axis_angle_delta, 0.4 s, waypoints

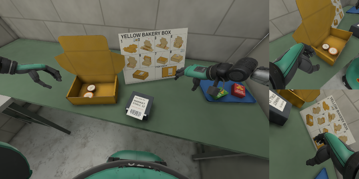R 481 -228 120, 22 -6 -97, 66 75 10, 84, tips 15 -3 125, 21 96 126, 4 96 125, -12 96 122, -28 97 106. L 433 448 130, -17 -37 -91, -91 41 1, 40, tips 15 -19 124, 21 -74 125, 4 -74 125, -13 -75 121, -28 -77 110. Base. Head 4 46. Camera 126 6 504, 61 5 -79, 7 -100 -1

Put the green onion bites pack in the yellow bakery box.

right position: 1.0 -14.6 -1.5; rotation: 0.01 0.00 -1.00 13.5; gripper: 8.4; thumb: 0.0 0.0 0.0; index: 0.0 0.0 0.0; middle: 0.0 0.0 0.0; ring: 0.0 0.0 0.0; little: 0.0 0.0 0.0
left thumb: 0.0 0.1 0.0; ring: 0.0 -0.1 0.0; little: -0.1 0.0 0.0
base: 0.0 0.0 0.0
head: -0.1 0.0
